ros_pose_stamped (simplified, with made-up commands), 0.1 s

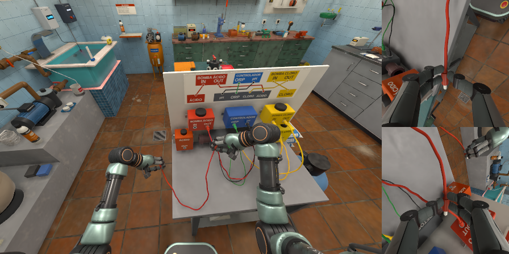R 505 -117 239, 30 55 -78, 24 75 62, 5, tips 0 -11 144, 12 11 146, -12 12 147. L 486 163 96, 25 -48 -84, -32 78 -54, 5, tips 0 11 144, 12 -10 145, -12 -12 147. Base. Head 0 46. Camera 134 0 762, 70 0 -72, 0 -100 0
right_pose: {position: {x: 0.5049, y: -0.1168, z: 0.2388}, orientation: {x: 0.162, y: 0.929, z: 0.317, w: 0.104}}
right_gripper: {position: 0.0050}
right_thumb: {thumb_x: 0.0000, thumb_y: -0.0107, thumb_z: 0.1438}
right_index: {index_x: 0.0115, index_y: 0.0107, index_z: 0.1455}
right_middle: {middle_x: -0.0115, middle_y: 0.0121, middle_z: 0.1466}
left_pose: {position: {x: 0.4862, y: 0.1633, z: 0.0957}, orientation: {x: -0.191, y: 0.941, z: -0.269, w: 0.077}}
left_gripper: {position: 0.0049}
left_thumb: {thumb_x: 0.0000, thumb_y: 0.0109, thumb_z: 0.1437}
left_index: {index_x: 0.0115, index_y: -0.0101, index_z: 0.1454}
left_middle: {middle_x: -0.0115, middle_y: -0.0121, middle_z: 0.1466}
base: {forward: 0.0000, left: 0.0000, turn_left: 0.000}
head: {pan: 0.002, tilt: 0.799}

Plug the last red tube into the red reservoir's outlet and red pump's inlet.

right_pose: {position: {x: 0.5367, y: -0.0901, z: 0.2479}, orientation: {x: 0.090, y: 0.934, z: 0.333, w: 0.090}}
right_gripper: {position: 0.0000}
right_thumb: {thumb_x: 0.0000, thumb_y: 0.0202, thumb_z: 0.1239}
right_index: {index_x: 0.0115, index_y: -0.0135, index_z: 0.1328}
right_middle: {middle_x: -0.0115, middle_y: -0.0160, middle_z: 0.1315}
left_pose: {position: {x: 0.5173, y: 0.1277, z: 0.0870}, orientation: {x: -0.130, y: 0.940, z: -0.306, w: 0.074}}
left_gripper: {position: 0.0000}
left_thumb: {thumb_x: 0.0000, thumb_y: -0.0186, thumb_z: 0.1250}
left_index: {index_x: 0.0115, index_y: 0.0138, index_z: 0.1326}
left_middle: {middle_x: -0.0115, middle_y: 0.0152, middle_z: 0.1324}
base: {forward: 0.0000, left: -0.0002, turn_left: 0.000}
